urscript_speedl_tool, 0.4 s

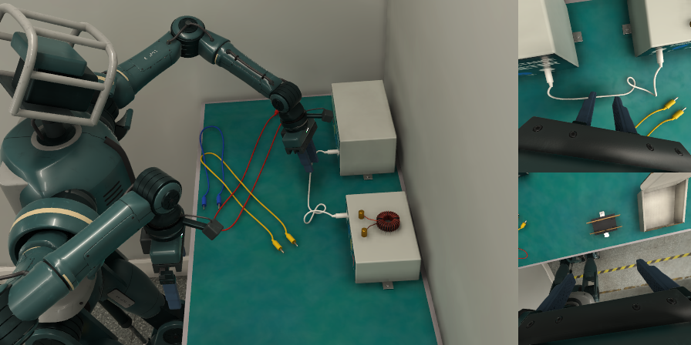R -222 987 857, 0 100 0, 1 0 -100, 110. L 42 1248 1446, 27 96 -10, -38 1 -93, 31. Base. Camera 1344, -5 66 75, 100 8 0

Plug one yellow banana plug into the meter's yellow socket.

speedl(in_tool([0.000, 0.000, 0.000, 0.00, 0.00, 0.00]), a=5) # right
rq_move(0) # right
speedl(in_tool([-0.005, 0.254, 0.028, -0.25, 0.08, 0.84]), a=5) # left
rq_move(184) # left
set_base([0.000, 0.000, 0.000])
